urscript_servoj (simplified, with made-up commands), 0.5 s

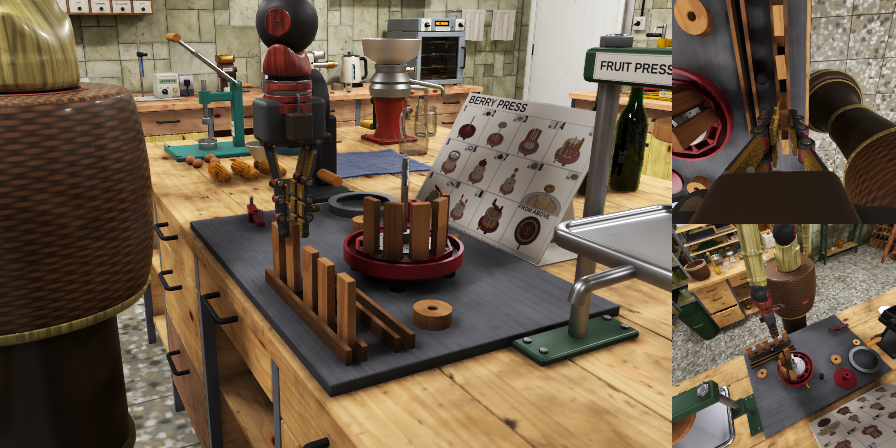R joints 48 17 41 107 0 14 51, 317 -313 962, 0 0 -100, -99 14 0, 11. Torso joints 404. Base. Camera -98 -1048 1234, 53 79 -31, 83 -56 0
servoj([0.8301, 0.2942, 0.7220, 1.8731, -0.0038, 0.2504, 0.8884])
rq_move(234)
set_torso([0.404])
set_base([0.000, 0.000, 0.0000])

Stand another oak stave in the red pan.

servoj([0.6565, 0.2232, 0.6367, 1.8663, -0.0003, 0.4134, 1.3107])
rq_move(255)
